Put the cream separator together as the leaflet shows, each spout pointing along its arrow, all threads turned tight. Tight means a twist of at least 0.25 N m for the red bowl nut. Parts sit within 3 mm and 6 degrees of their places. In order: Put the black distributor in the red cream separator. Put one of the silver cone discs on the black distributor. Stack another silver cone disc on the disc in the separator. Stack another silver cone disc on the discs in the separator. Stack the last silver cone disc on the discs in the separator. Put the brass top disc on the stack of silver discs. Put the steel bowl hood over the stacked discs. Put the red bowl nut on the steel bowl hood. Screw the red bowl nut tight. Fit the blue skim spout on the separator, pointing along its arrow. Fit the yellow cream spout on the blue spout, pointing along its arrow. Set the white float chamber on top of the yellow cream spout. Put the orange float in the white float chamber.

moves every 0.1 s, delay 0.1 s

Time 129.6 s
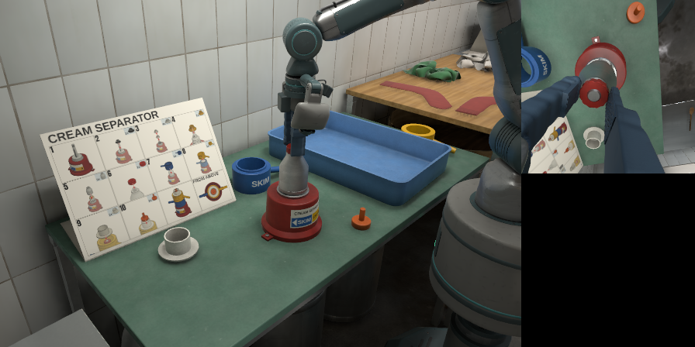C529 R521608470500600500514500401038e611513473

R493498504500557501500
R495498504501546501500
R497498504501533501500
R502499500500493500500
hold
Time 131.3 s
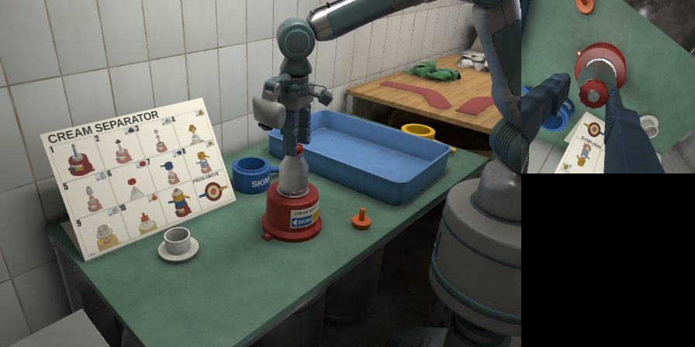C529 R518608470500600500448500415052e609514474

R501474503500499500500
R502472517501495500500
R502478533502491501484
R501494548503485501500
R500508556504479502500
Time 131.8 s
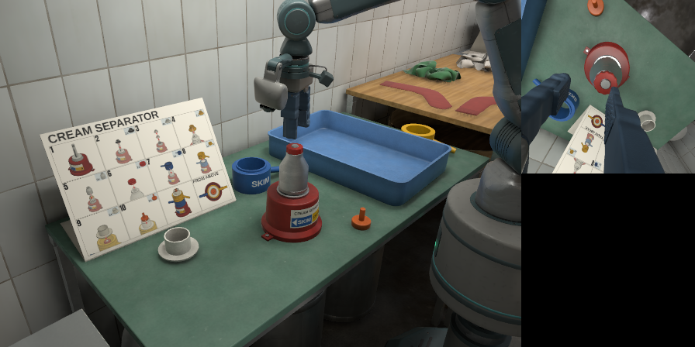C529 R518598476500600501453501412052e611513475

R499520558505475502500
R499524556506474504500
R500528553506473504500
R500531551506472505500
R500534548505472505500
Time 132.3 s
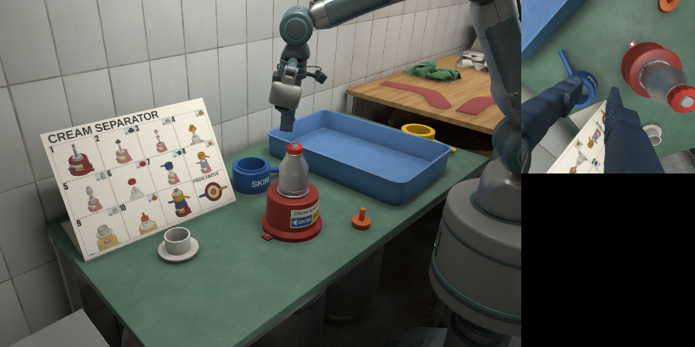C529 R517608504494600507493506400036e611513484

R501537545505473506500
R502539542504475506500
R502540538503477505500
R502538532502481504500
R502534526502485504500
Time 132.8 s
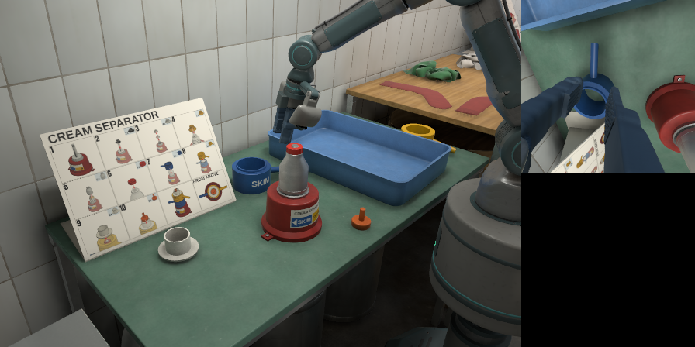C529 R517627526481598507536514408036e608516493

R502528517501490503500
R502523509501494502500
R501513503
R501504501
hold
